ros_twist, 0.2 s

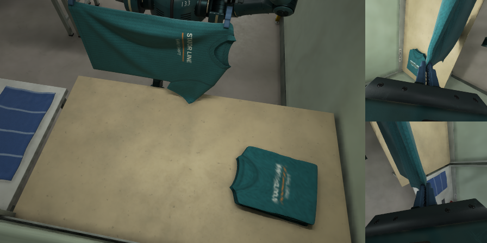R 351 -362 1294, 59 0 -81, 81 0 59, 4. L 349 265 1293, 60 1 -80, -80 0 -60, 4. Base. Camera 1136 254 1934, -47 -9 -88, -20 98 1

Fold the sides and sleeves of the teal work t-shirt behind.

right_twist: {linear: {x: -0.075, y: -0.012, z: 0.100}, angular: {x: 0.03, y: -0.15, z: 0.00}}
right_gripper: {position: 0.000}
left_twist: {linear: {x: -0.075, y: -0.013, z: 0.102}, angular: {x: 0.02, y: -0.18, z: -0.01}}
left_gripper: {position: 0.006}
cmd_vel: {linear: {x: 0.000, y: 0.000}, angular: {z: 0.00}}
